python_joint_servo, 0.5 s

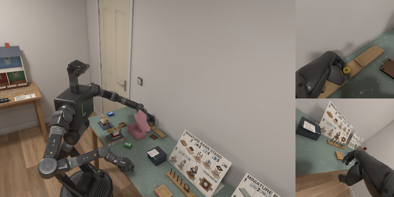R joints 23 66 -41 120 17 -49 51, 476 -302 152, 34 -6 -94, 93 16 33, 40, tips 15 20 124, 24 74 125, 6 74 125, -10 40 66, -21 39 60. L joints 29 52 -39 71 51 -33 52, 563 421 25, 23 -39 -89, -86 -51 0, 11, tips 15 -28 124, 15 -64 125, 7 -43 70, -10 -40 62, -21 -39 56. Torso joints 388. Base. Camera 653 -1138 1167, -9 88 -47, 99 14 8
right.servo_j([0.407, 1.149, -0.720, 2.091, 0.301, -0.854, 0.895])
right.gripper.move(0.040)
right.move_thumb(0.015, 0.020, 0.124)
right.move_index(0.024, 0.074, 0.125)
right.move_middle(0.006, 0.074, 0.125)
right.move_ring(-0.010, 0.040, 0.066)
right.move_little(-0.021, 0.039, 0.060)
left.servo_j([0.514, 0.902, -0.686, 1.236, 0.897, -0.570, 0.902])
left.gripper.move(0.011)
left.move_thumb(0.015, -0.028, 0.124)
left.move_index(0.015, -0.064, 0.125)
left.move_middle(0.007, -0.043, 0.070)
left.move_ring(-0.010, -0.040, 0.062)
left.move_little(-0.021, -0.039, 0.056)
torso.move(0.388)
base.move(0.000, 0.000, 0.000)

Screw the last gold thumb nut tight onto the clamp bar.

right.gripper.move(0.039)
right.move_thumb(0.015, 0.019, 0.124)
right.move_middle(0.006, 0.075, 0.125)
left.servo_j([0.507, 0.943, -0.666, 1.313, 0.886, -0.617, 0.943])
left.gripper.move(0.000)
left.move_thumb(0.016, -0.036, 0.122)
left.move_index(0.016, -0.056, 0.123)
left.move_middle(0.007, -0.043, 0.064)
left.move_ring(-0.009, -0.041, 0.057)
left.move_little(-0.021, -0.040, 0.052)
